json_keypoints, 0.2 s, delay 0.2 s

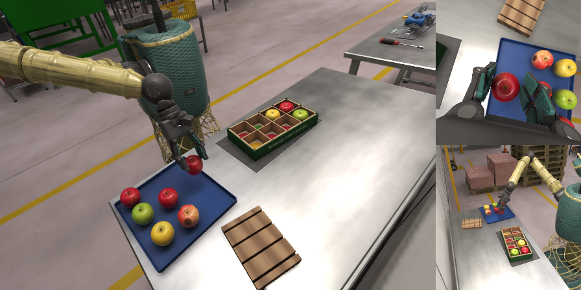R 699 -244 125, 44 3 -90, 6 -100 0, 56. Camera 1171 -386 599, -67 33 -67, 55 82 -14
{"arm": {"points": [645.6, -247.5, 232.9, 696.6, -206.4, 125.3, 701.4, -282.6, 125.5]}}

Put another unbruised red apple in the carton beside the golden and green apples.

{"arm": {"points": [648.5, -161.5, 258.4, 692.0, -113.6, 150.7, 708.9, -185.9, 151.0]}}
